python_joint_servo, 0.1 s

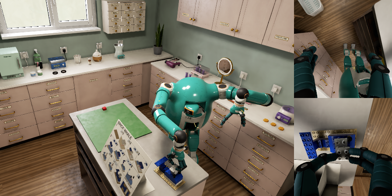R joints 95 41 -63 44 84 -96 -14, 638 -238 121, 0 0 -100, 79 61 0, 25, tips 0 -21 129, 12 21 130, -12 21 130. L joints 99 66 -50 111 -70 110 -18, 399 183 266, 0 0 -100, 0 -100 0, 126, tips 0 75 145, 12 -74 147, -12 -74 147. Torso joints 467. Base. Camera 1511 -511 1105, -86 8 -50, 6 100 5
right.servo_j([1.667, 0.719, -1.102, 0.776, 1.465, -1.682, -0.253])
right.gripper.move(0.025)
right.move_thumb(0.000, -0.021, 0.129)
right.move_index(0.012, 0.021, 0.130)
right.move_middle(-0.012, 0.021, 0.130)
left.servo_j([1.725, 1.157, -0.875, 1.932, -1.228, 1.912, -0.317])
left.gripper.move(0.126)
left.move_thumb(0.000, 0.075, 0.145)
left.move_index(0.012, -0.074, 0.147)
left.move_middle(-0.012, -0.074, 0.147)
torso.move(0.467)
base.move(0.000, 0.000, 0.000)

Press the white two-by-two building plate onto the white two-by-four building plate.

right.servo_j([1.653, 0.738, -1.096, 0.815, 1.468, -1.674, -0.228])
right.gripper.move(0.011)
right.move_thumb(0.000, -0.011, 0.124)
right.move_index(0.012, 0.013, 0.127)
right.move_middle(-0.012, 0.013, 0.127)
left.servo_j([1.725, 1.156, -0.875, 1.932, -1.228, 1.912, -0.316])
